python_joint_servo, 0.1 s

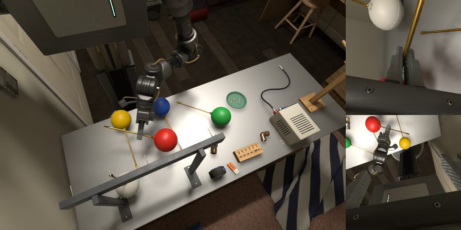R joints 164 -1 -119 83 -80 76 160, 383 -52 773, 0 0 -100, 0 -100 0, 110. L joints -2 20 -58 124 31 -59 -76, 385 47 176, 65 -38 -66, -68 9 -73, 5. Torso joints 935. Camera 677 86 915, -42 15 -90, 29 96 2
right.servo_j([2.857, -0.023, -2.085, 1.449, -1.401, 1.332, 2.786])
right.gripper.move(0.110)
left.servo_j([-0.043, 0.345, -1.004, 2.168, 0.546, -1.033, -1.322])
left.gripper.move(0.005)
torso.move(0.935)

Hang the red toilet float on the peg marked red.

left.servo_j([-0.088, 0.289, -0.965, 2.121, 0.600, -0.852, -1.175])
left.gripper.move(0.000)
